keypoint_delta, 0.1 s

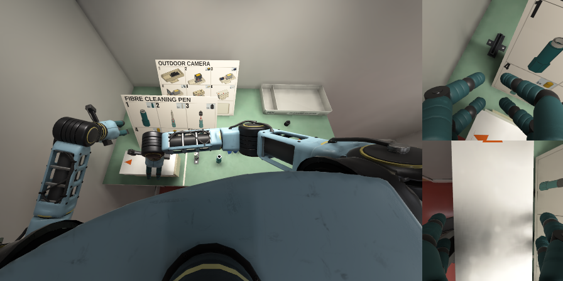R -240 607 164, -30 95 1, 2 -1 100, 112, tips 19 -66 131, 19 67 131, -19 67 131, -19 -66 132. L -385 514 269, -20 86 46, 92 0 39, 18, tips 18 17 131, 19 -17 131, -19 -17 131, -19 17 131. Base. Head -14 66. Camera 742, 0 91 41, 100 0 0

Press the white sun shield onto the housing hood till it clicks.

R506451500501501500501501500t500499500i500501500m500500500r500499500 L500500500496500498504500502i500500500m500500500r500501500 E500500
